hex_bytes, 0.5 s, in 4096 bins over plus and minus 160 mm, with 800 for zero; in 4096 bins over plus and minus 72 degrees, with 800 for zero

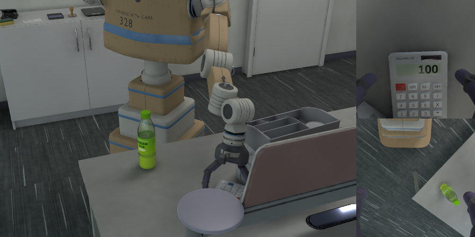R -193 312 1442, 5 100 -3, 86 -6 -51, 126, tips 0 -74 146, 0 74 147. L 132 745 965, -10 97 -22, -91 0 42, 107, tips 0 62 146, 0 -62 147. Camera 785, 0 47 88, 100 0 0

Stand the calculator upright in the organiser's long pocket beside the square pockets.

8007FF8008008008000008008008008008008007DA8058997F77FE8072C780080B801800816800
